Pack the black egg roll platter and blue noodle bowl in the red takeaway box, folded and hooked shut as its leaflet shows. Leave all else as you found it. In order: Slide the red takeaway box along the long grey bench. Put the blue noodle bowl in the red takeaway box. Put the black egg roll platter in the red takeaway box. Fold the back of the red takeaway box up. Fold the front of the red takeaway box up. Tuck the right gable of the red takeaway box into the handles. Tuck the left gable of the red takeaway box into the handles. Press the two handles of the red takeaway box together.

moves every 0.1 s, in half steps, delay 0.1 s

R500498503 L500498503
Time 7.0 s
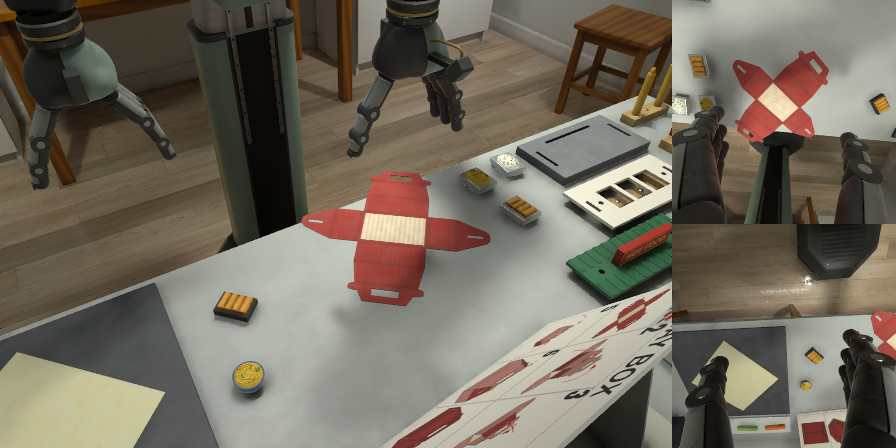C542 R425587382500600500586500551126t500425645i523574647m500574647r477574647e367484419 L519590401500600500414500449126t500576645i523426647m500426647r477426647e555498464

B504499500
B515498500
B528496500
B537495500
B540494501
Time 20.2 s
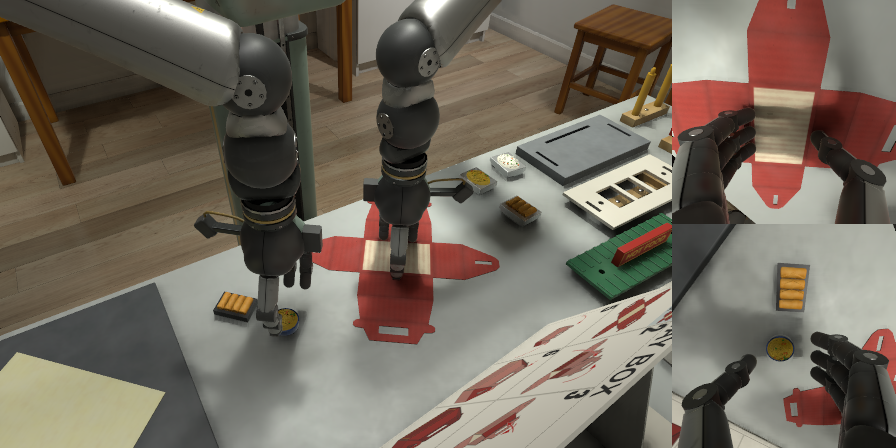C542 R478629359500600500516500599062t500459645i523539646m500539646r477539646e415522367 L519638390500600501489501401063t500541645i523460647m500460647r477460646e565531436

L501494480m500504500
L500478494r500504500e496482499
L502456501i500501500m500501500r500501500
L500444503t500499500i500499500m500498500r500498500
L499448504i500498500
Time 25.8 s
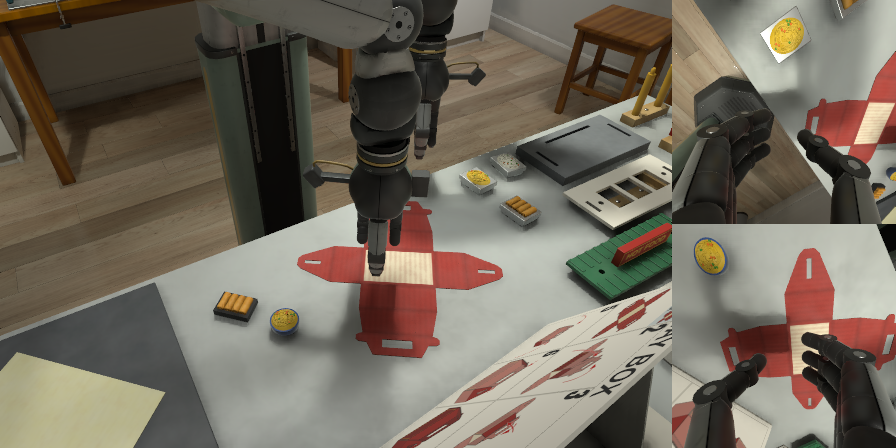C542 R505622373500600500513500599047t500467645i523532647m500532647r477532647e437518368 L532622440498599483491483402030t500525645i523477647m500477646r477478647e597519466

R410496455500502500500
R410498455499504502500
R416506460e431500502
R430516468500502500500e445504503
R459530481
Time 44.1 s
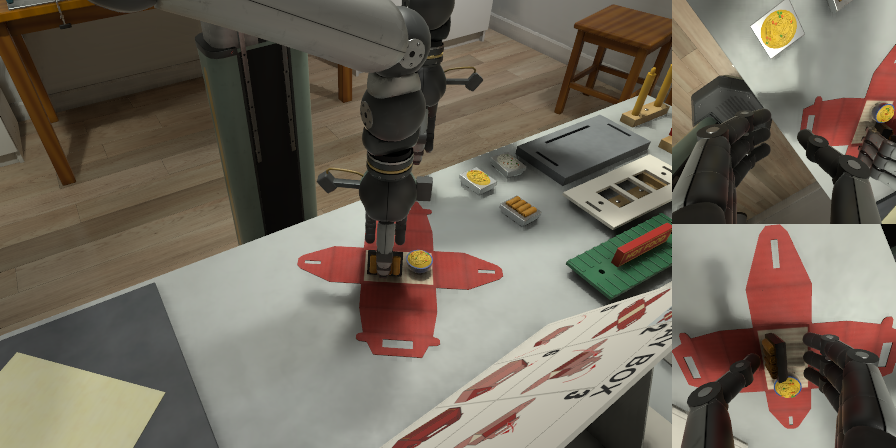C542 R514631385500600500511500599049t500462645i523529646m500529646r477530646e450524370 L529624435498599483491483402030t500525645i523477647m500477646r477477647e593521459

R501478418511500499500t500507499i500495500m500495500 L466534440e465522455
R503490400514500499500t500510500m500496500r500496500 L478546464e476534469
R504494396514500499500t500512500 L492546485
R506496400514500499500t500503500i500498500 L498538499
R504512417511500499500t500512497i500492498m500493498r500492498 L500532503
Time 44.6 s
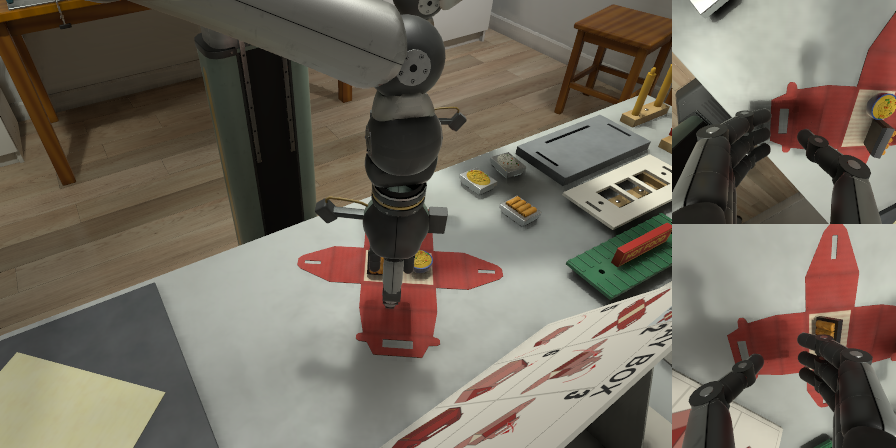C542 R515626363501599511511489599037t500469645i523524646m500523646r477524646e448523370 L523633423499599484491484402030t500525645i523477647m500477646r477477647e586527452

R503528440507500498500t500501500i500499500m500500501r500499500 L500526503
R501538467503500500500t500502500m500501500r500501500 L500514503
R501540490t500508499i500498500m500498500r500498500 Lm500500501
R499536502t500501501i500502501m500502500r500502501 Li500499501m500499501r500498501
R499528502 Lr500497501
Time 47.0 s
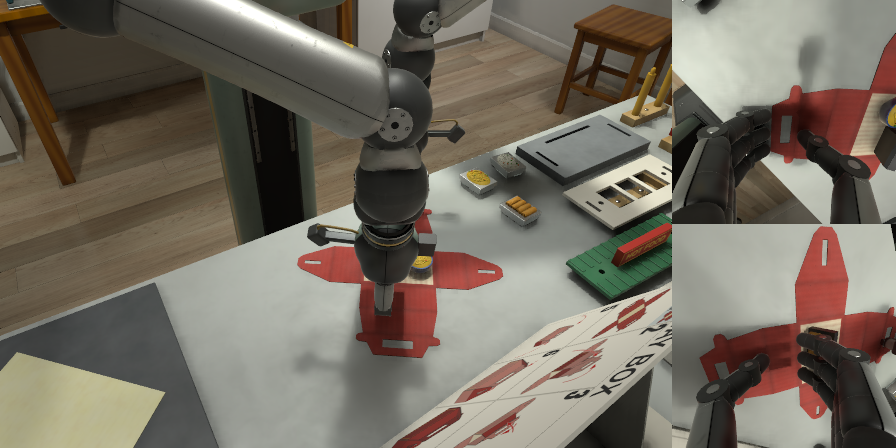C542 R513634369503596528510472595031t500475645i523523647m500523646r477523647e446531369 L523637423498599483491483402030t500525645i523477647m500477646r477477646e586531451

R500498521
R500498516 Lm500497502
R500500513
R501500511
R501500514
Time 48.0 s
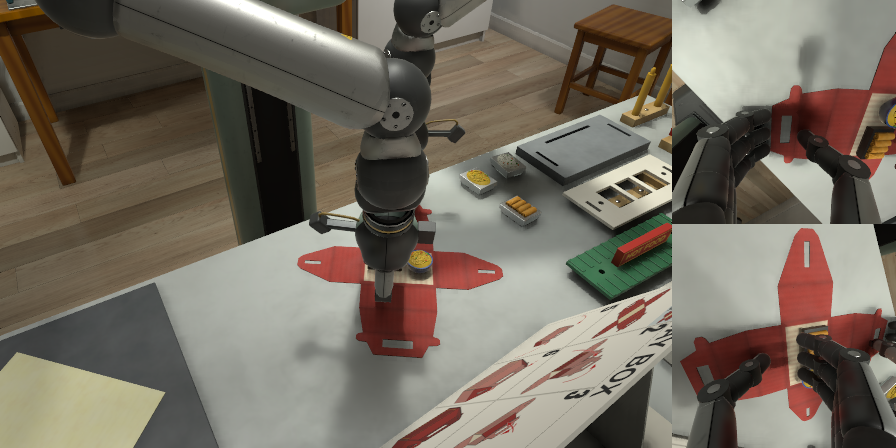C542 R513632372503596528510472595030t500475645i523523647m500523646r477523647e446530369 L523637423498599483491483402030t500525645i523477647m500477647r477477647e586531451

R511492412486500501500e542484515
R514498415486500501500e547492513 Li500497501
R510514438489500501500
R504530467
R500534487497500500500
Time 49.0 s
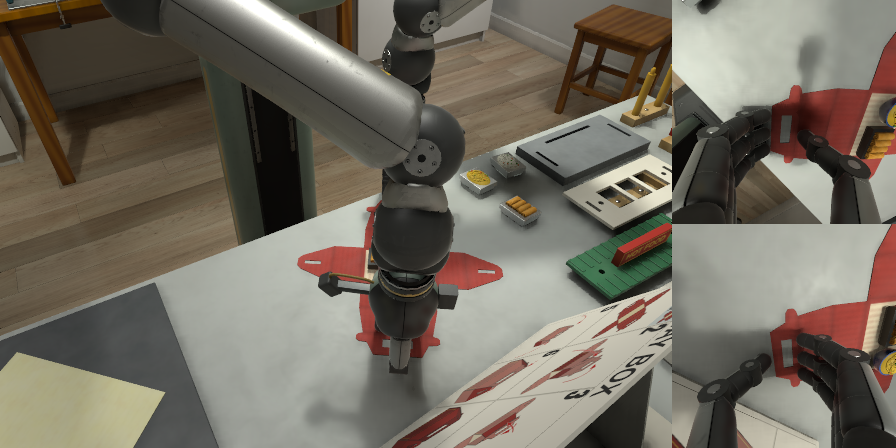C542 R516637348502599517511483598029t500476645i523523647m500523646r477523647e457532372 L523637423498599483491483402030t500525645i523477647m500477647r477477647e586531451

hold
R499502510t500498501 L498506499
R501500514 L497502495m500497501
R500500516t500498501 L496502489
R499500517 L496504489r500497501
R500500516 L496504489m500500501r500499501
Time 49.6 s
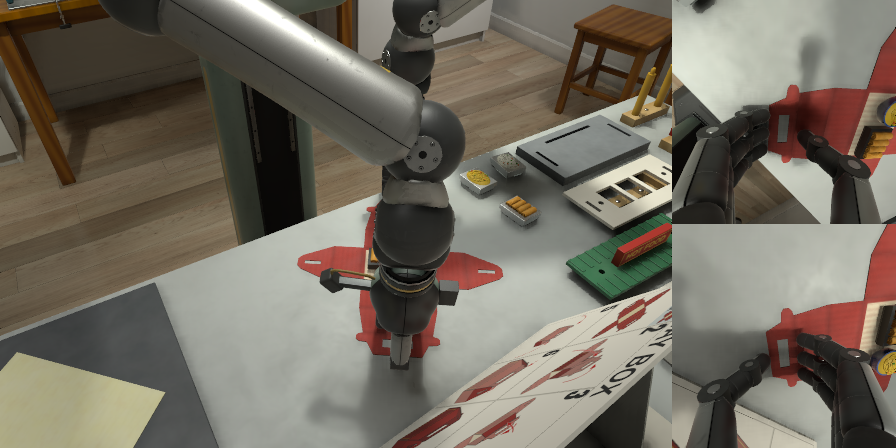C542 R516637350502599517511483598030t500475645i523523647m500523646r477523647e456532372 L522637421498599484491484402032t500525645i523475647m500475647r477472647e585531451

R500502513 L499504492i500501500m500501500r500501501
R498500509 Lr500502501
L500502497r500504501
R499494502t500502500 L498496499i500502499m500502499r500504500
R499488502 L498490499i500503499m500503499r500504500
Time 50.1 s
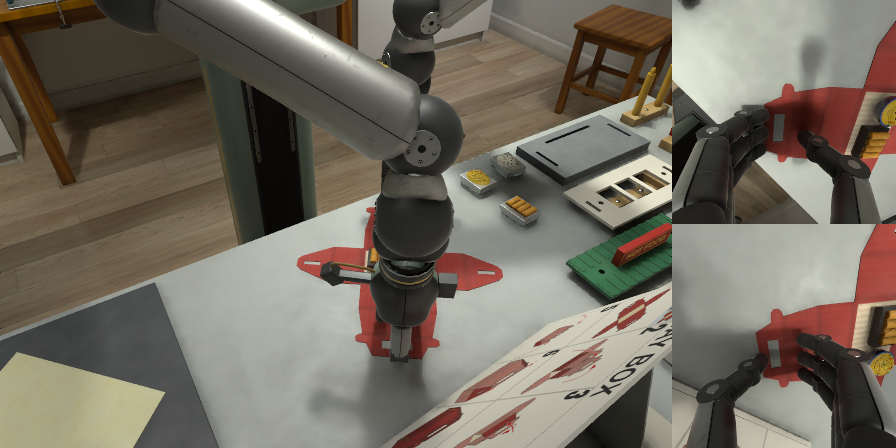C542 R516637352502599517511483598032t500473646i523523647m500523646r477523647e456531372 L522637420498599484490484402033t500525645i523474648m500475648r477473647e585531450

R499482504t500503499 L500484497r500503500
R499480510t500504499 L498480496i500503499m500503499r500503499
R500480516 L496480492i500504499m500504499r500504499
R500484518t500506498 L497482487
R500486521t500508498 L498484480
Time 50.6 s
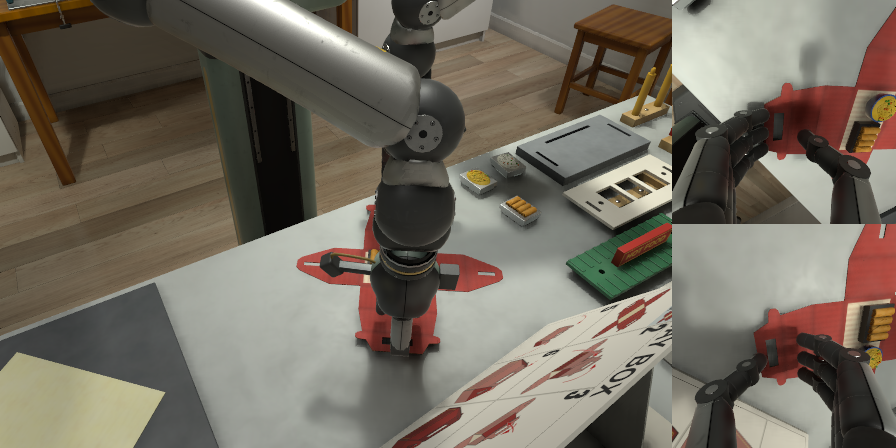C542 R516632352502599516511483598035t500470646i523523647m500523646r477523647e454528371 L522633419498599484490484402033t500525645i523475647m500475647r477475648e585528450

R502490520t500510498 L500486482i500506498m500505498r500505498
R499494502t500512497 L500492503m500506498r500506498
R495500478t500511497 L504500527r500506498
R496508465t500507498 L503508539i500502500m500501500r500503499
R496510465t500499501 L503510539i500498501m500498501r500499500
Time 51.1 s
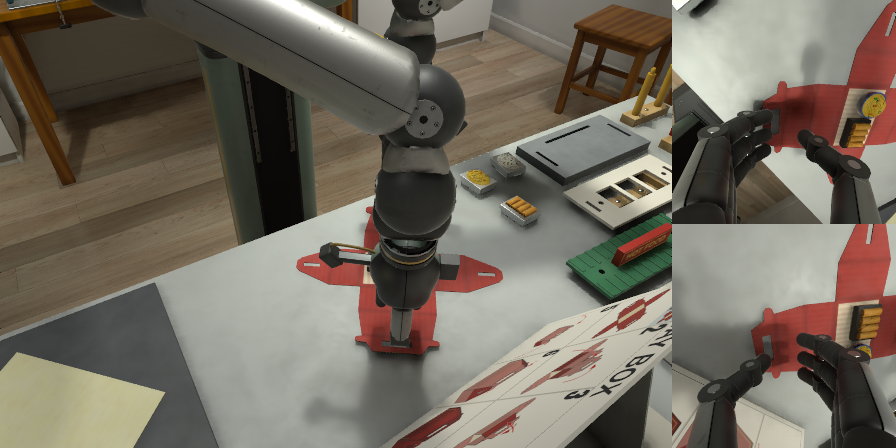C542 R516631352502599517511483598027t500478644i523523647m500523646r477523647e454528371 L522631420498599483491483402028t500525645i523479645m500479645r477479646e586527451

R497506482t500496501 L501506527r500497501
R497500495 Lm500498501
Rt500497501
Li500499500
hold
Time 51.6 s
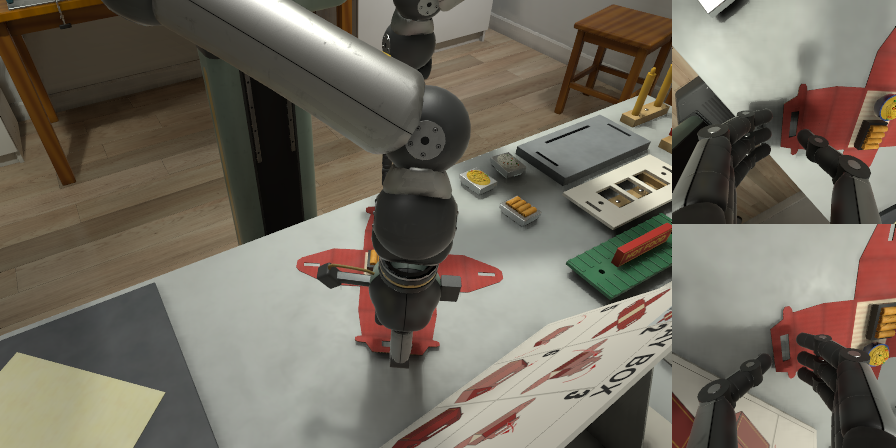C542 R516632347502598517511483598029t500477644i523523647m500523646r477523647e457529372 L523633425498599483491483402030t500525645i523478646m500478647r477478646e587528452

hold
L500474500
L504452495e504460508
L523450475e510456519
L546458452503500500500
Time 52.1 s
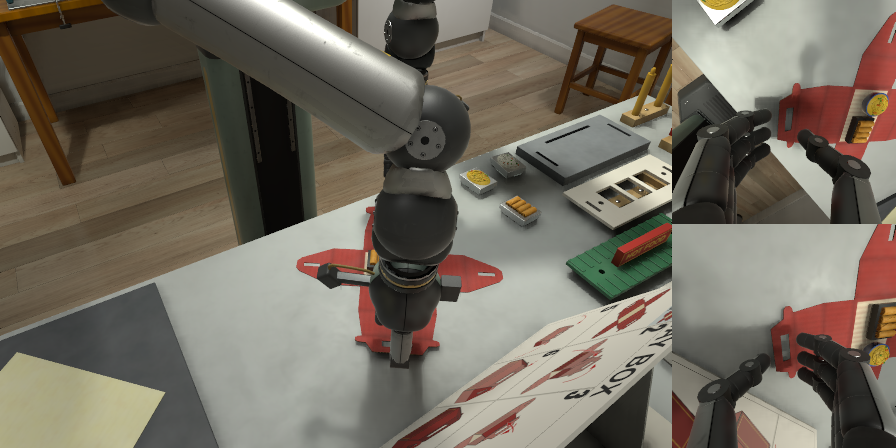C542 R515632347502598517511483598030t500475645i523523647m500523646r477523647e457529372 L525625422499599483491483402030t500525645i523477646m500477647r477477647e588521454

L558474437507500501500
L558486428509500502500
L547498416512500502500
L531508411515500504500
L523512407516500506500
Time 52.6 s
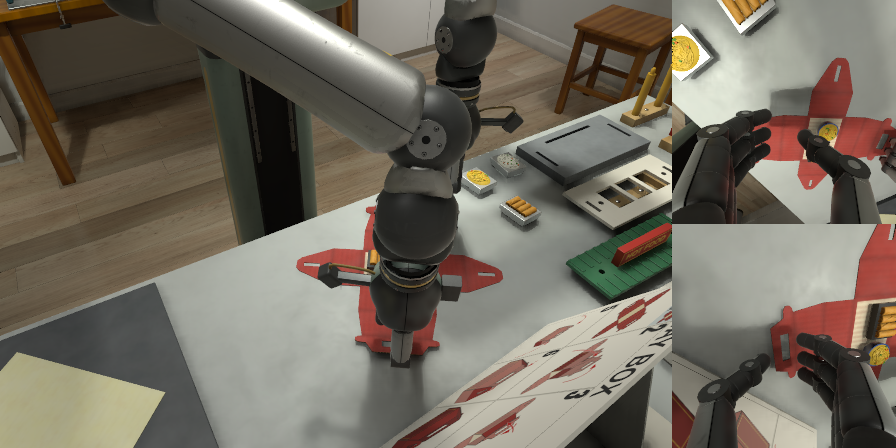C542 R516632347502599517511483598030t500475645i523523647m500523646r477523647e457529372 L538622404497600492491491401030t500525645i523477646m500477647r477477647e590519457

R497500500 L521516410516500506500e441512443
R498510499 L519530419515500504500
R500520497500498500500 L515544432510500503500
R500520503 L508552462
R499514510 L505548488500500500500
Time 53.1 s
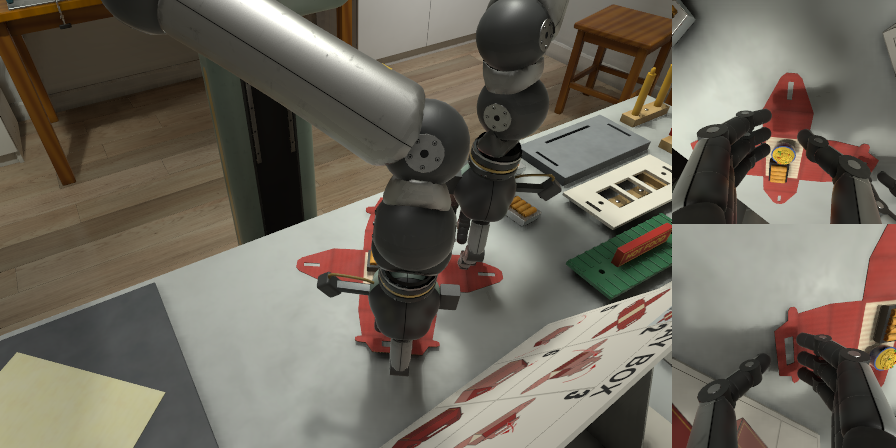C542 R516635346502598517510482598030t500475645i523523647m500523646r477523647e458531373 L542631382492600505491505401030t500525645i523477646m500477647r477477647e575525442

R500506516 L503538503
R500500516 L500528506
R500496513 L499516504
R499492510i500498500m500499500r500498500 L499508504
R499490507508500499500t500501500i500494500m500495500r500495500
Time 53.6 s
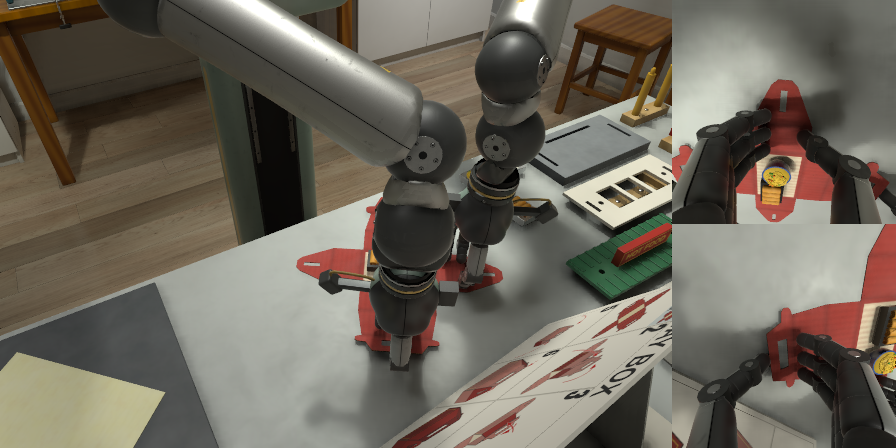C542 R516636349502599517510483598031t500475645i523523647m500523646r477523647e457532372 L543638382492600505490504401029t500524644i523477646m500477647r477477647e572531440

R500486506514500499500
R500492506517500499500i500494500r500495500 Li500500501
R501498508514500499500i500494500m500495500r500495500 Lt500502501
R501502508508500499500i500494500r500495500
R499504507506500500500i500494500m500495500r500495500
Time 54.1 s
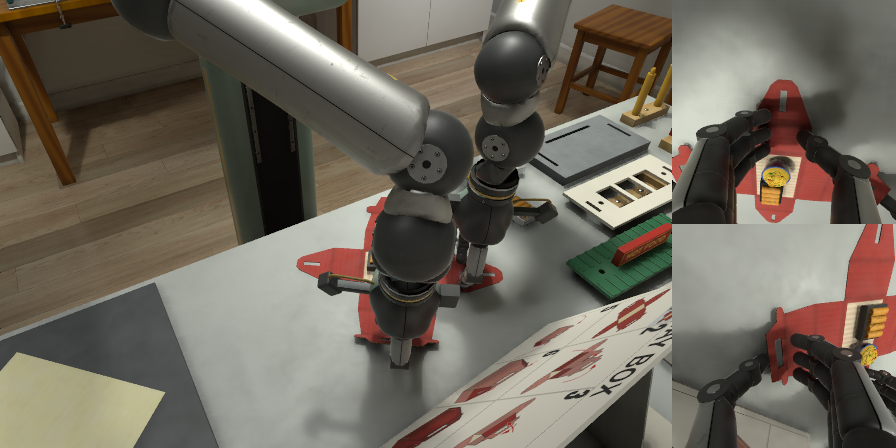C542 R516635350503596528510471595025t500475645i523515647m500517646r477516647e460533373 L543638382492600505490504401029t500524644i523477646m500477647r477477647e572531440

R497504503i500494500m500495500r500495500
R499504502i500494500m500495500r500495500 Lt500502501i500500501
R500502503i500494500m500495500r500495500
R499500504i500495500m500495500r500494500 Lt500503501
Rm500495500r500494500
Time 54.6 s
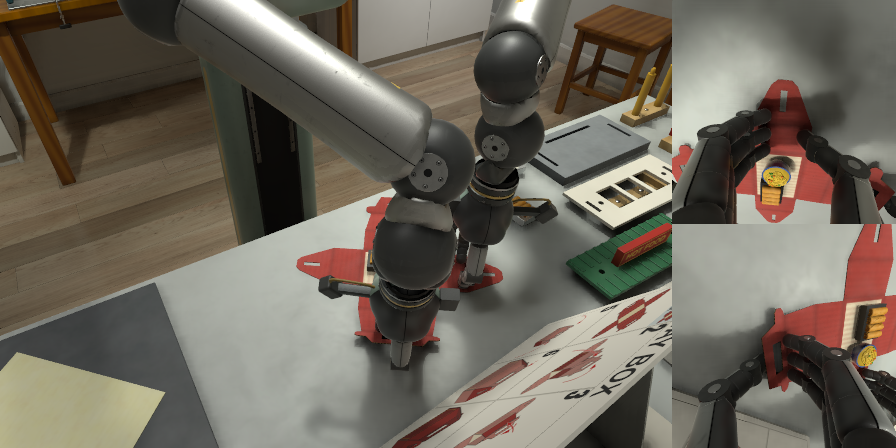C542 R516636351503595530510470595017t500475645i523507647m500510647r477509647e461535374 L543638382492600505490504401029t500524645i523477647m500477647r477477647e572531440

R499494504m500495500
R500482513t500503499i500498499m500499500r500499499
R499470523t500510497i500495498m500497498r500497498 Lt500503502
R501464530497500500500t500517494i500491496m500494497r500493496
R503464537494500500500t500521492i500489495m500491496r500491496
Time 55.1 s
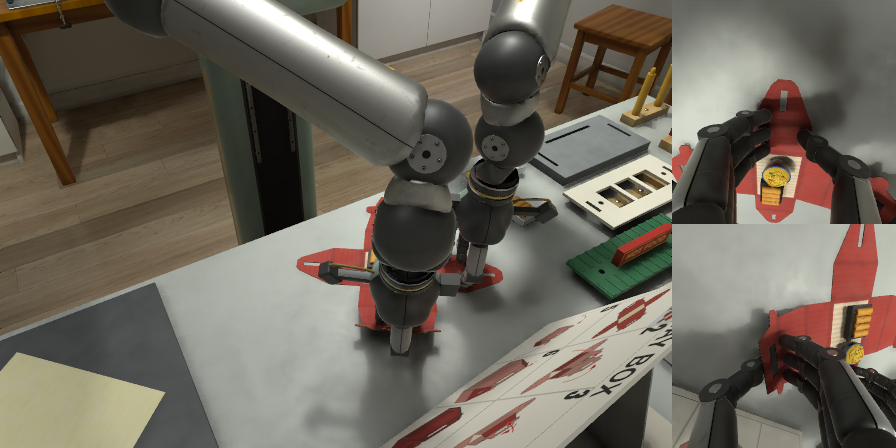C542 R516631354503596529510471595005t500482643i523501645m500504645r477503645e456531372 L543638382492600505490504401029t500524645i523477647m500477647r477477647e572531440

R502470544494500500500i500492496m500493497 Lt500504501
R504476548494498500500i500491496m500494498r500493498e482476493
R504482551494498500500t500514494i500490495r500492497
R505486554494500500500t500513495i500489495
R504488551496500502500i500488495m500494498r500492496 Lt500505501
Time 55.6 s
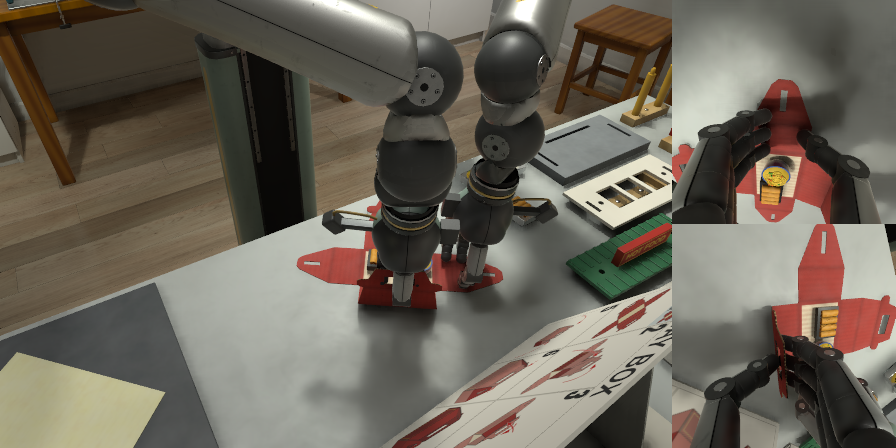C542 R518625367503597523510477597000t500486642i523500646m500501644r477500645e450525370 L543638382492600505490504401029t500524645i523477647m500477647r477477647e572530440

R504486548497500500500t500514494m500494497
R504486551
R503490549
R503492552 Li500499500
R503498549
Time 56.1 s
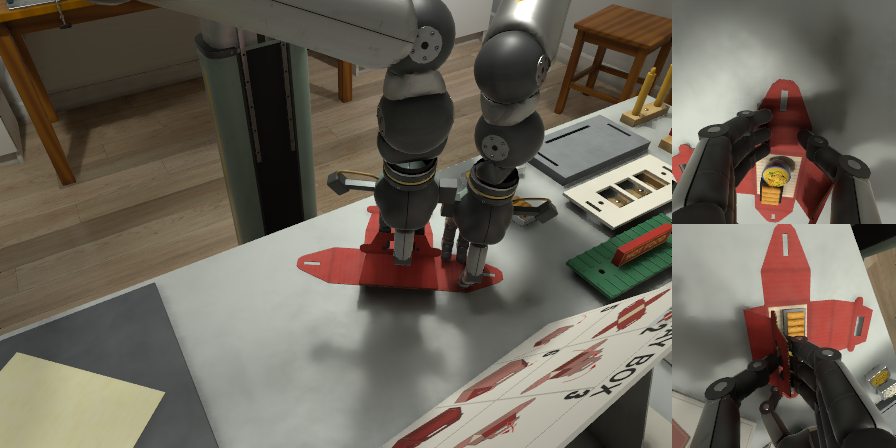C542 R519622379503598522510478597000t500486642i523500646m500500644r477500645e449524370 L543638382492600505490504401029t500524645i523478647m500477647r477477647e572530440

R503502547i500487493r500491495
R502506541
R501504527 Li500499501
Rt500510497i500490495m500496498r500493497 Lt500505502
R498498496497500500500t500503499i500497498m500498499r500497499 Li500498501
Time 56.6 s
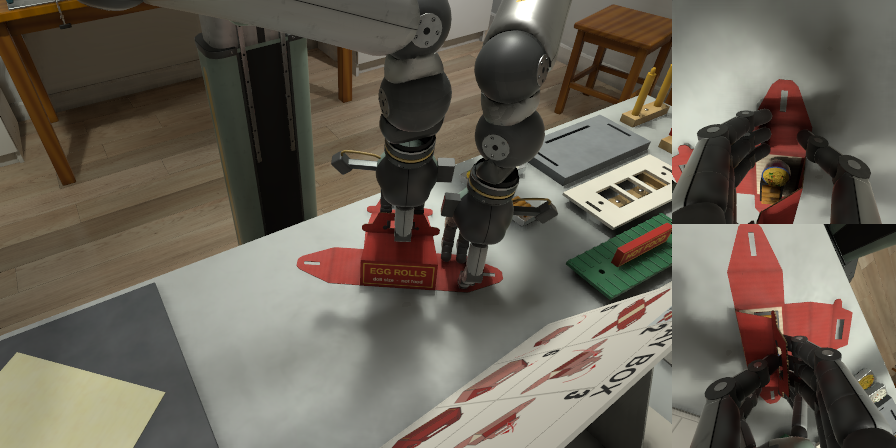C542 R520622388503598522510478597000t500486642i523500647m500500645r477500645e449525370 L543638382492600505490504401029t500524645i523478646m500477647r477477647e572530440

R498496490493500502500t500499500i500501500m500501500r500501500
R498494490490498502500
R498494490492498501500t500499500m500501500 Lt500506501
R498494490492500501500t500499500i500500499m500501500r500501500
R496494489489502501500t500497500i500502499m500503500r500503499
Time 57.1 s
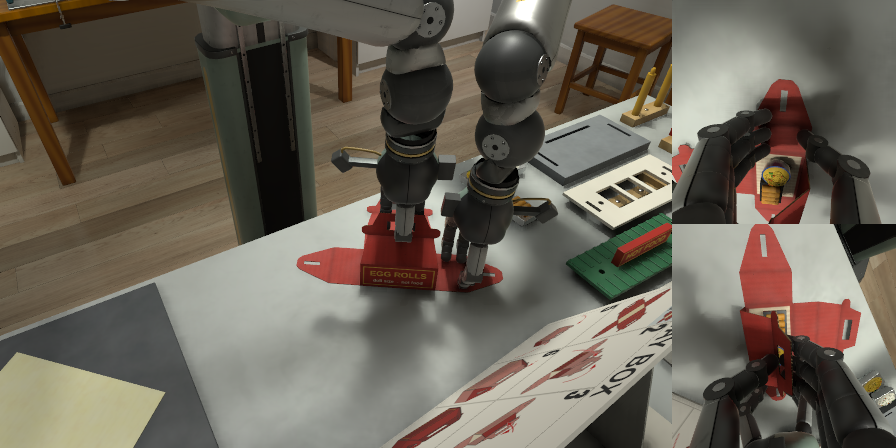C542 R520621386502599515510485598000t500485642i523502647m500502645r477502646e450523370 L543638382492600505490504401029t500524645i523477647m500477647r477477647e572530440

R498494490489500501500t500491501i500509499m500510500r500510499
R499494489492500501500t500484502i500514499m500517501r500517500
R499492486492500501500t500484502i500519500m500517501r500518501
R498492480489500501500t500489502m500513502
R498492477492500501500t500495501i500509501m500507501r500507501 Lt500506502i500497501
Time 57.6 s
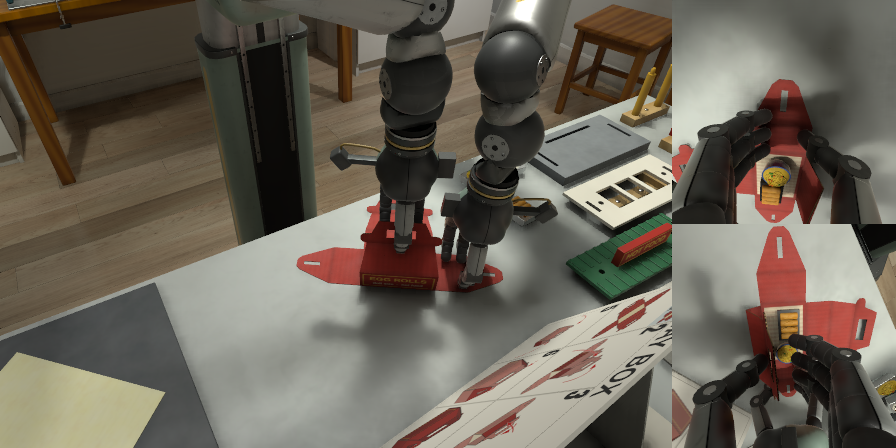C542 R519619381500600505510495599032t500469644i523519646m500519646r477520646e451520371 L543638382492600505490504401029t500524645i523478646m500477647r477477647e572530440

R497490476494500500500 L500504503
R496488473494500500500 L500486503
R498486475 L499462507
R497476479497500500500e497480503 L493444523496498499500t500500499i500501500
R496464483497500500500t500501500e498470506 L488440545493498496500t500496499
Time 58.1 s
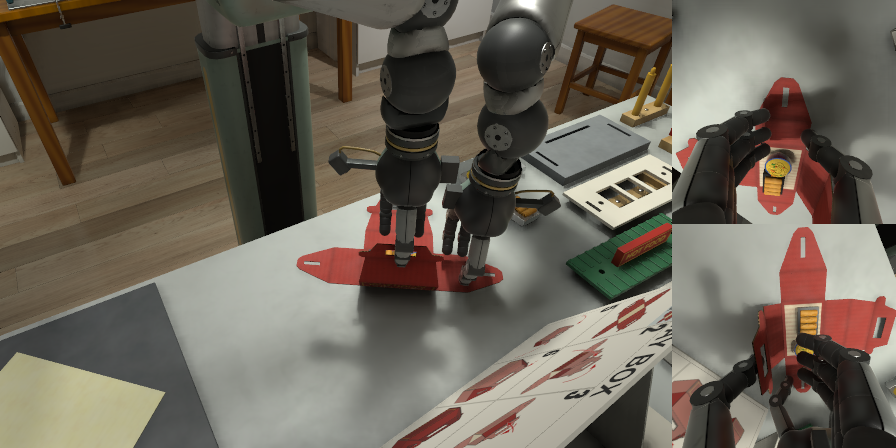C542 R519617374500600501510499599037t500468645i523523647m500522647r477522646e451518371 L543633383492600505491504401034t500529646i523475647m500477647r477477647e573528441

R496452486497500500500t500502500e499456510 L484454575488500495500
R492448488t500503500e497454510 L478466594484500494500
R468470507t500503500e474474499 L475474602481500495500
R438496527t500503500e448494487 L469478602482500493500
R418514541501500498500t500503500e429506482 L450488594487500497500
